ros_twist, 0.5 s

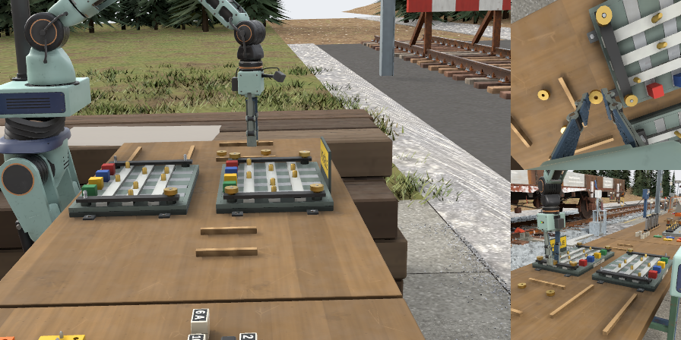R 593 -119 82, 0 -1 -100, -13 -99 1, 28. Base. Camera 574 -1971 439, 1 97 -24, 100 -2 -2

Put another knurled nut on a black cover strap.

twist: {linear: {x: -0.138, y: -0.052, z: 0.015}, angular: {x: 0.02, y: 0.02, z: 1.84}}
gripper: {position: 0.020}
cmd_vel: {linear: {x: 0.000, y: 0.000}, angular: {z: 0.000}}
